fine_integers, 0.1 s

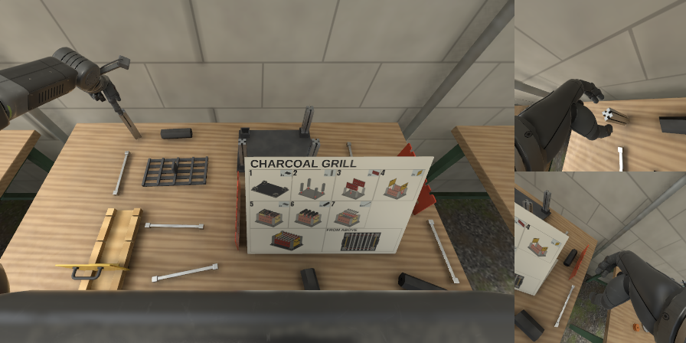R 241 -498 1102, 0 0 -100, 100 -9 0, 40, tips 15 19 125, 24 74 125, 6 74 125, -10 40 66, -22 39 59. L 640 461 937, 0 0 -100, -87 -50 0, 56, tips 15 -11 124, 24 -82 125, 6 -82 125, -10 -41 66, -21 -39 60. Base. Head 0 58. Camera 60 0 1457, 53 0 -85, 0 -100 0
24096,-49845,110230,23167,21219,-25,4038,1497,1880,12457,2383,7386,12544,607,7450,12536,-999,4023,6585,-2160,3860,5930,63989,46061,93714,27189,-15675,9,5565,1518,-1121,12428,2410,-8184,12527,621,-8188,12537,-1002,-4076,6623,-2146,-3880,5957,0,0,0,13,10132

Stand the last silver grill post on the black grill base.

24093,-49838,110231,23163,21214,1,4058,1502,1887,12458,2381,7375,12541,601,7373,12530,-1000,4021,6593,-2138,3863,5938,63995,46028,93266,27225,-15616,9,4664,1518,-1621,12428,2410,-7684,12527,621,-7688,12537,-1007,-4071,6576,-2077,-3897,5902,6,0,5,12,10126
